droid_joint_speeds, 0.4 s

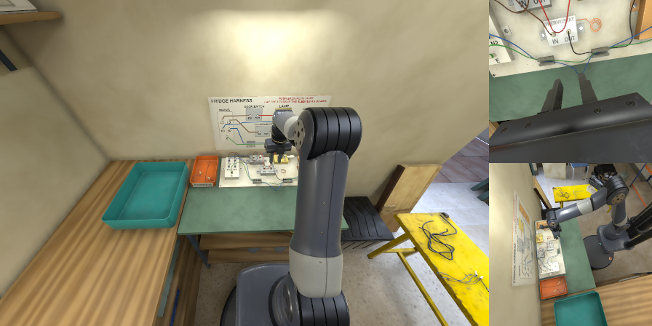R joints -1 41 69 0 70 -9, 586 6 181, 0 0 -100, 16 -99 0, 30. Torso joints 480. Base. Head 0 45. Camera 23 154 728, 71 0 -71, 0 -100 0

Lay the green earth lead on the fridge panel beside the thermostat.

done
